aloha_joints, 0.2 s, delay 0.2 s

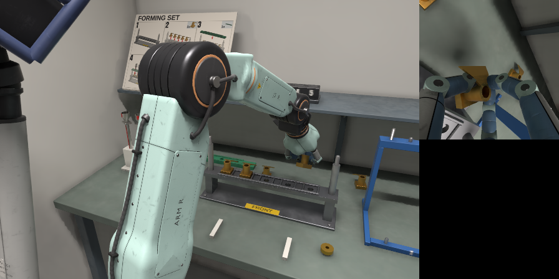R joints 18 4 102 6 24 48, 569 -172 137, 58 -19 -79, 24 -89 39, 4, tips 0 -16 145, 3 1 143, -9 5 143. Torso joints 76. Base. Camera -239 -214 558, 83 37 -42, 40 -92 -3
[0.309, 0.067, 1.772, 0.104, 0.425, 0.833, 0.03, 0.000, -0.016, 0.145, 0.003, 0.001, 0.143, -0.009, 0.005, 0.143, 0.076, 0.000, 0.000, 0.000]

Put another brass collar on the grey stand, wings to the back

[0.256, -0.045, 1.886, -0.427, 0.410, 1.545, 0.00, 0.000, -0.009, 0.142, -0.004, -0.002, 0.139, -0.005, 0.003, 0.140, 0.076, 0.000, 0.000, 0.000]
